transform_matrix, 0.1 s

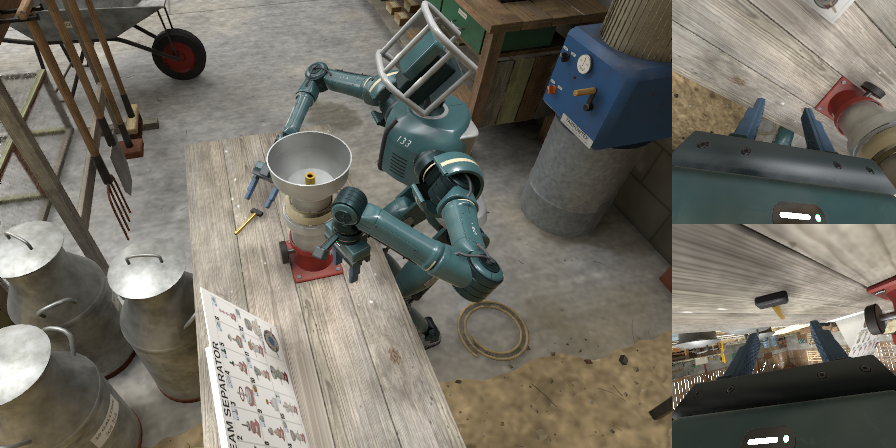R 529 -124 781, 59 59 -55, -71 70 0, 70. L 370 371 990, 1 0 -100, 34 -94 1, 52. Base. Camera 563 994 1854, -18 -65 -74, -97 25 1
right matrix: -0.388 -0.710 0.588 0.529 -0.388 0.704 0.594 -0.124 -0.836 0.002 -0.549 0.781; gripper: 0.070
left matrix: 0.942 0.336 0.010 0.370 0.336 -0.942 -0.004 0.371 0.008 0.007 -1.000 0.990; gripper: 0.052
base: 0.000 0.000 0.000

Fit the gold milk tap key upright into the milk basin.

right matrix: -0.387 -0.710 0.588 0.533 -0.389 0.704 0.594 -0.125 -0.836 0.001 -0.549 0.774
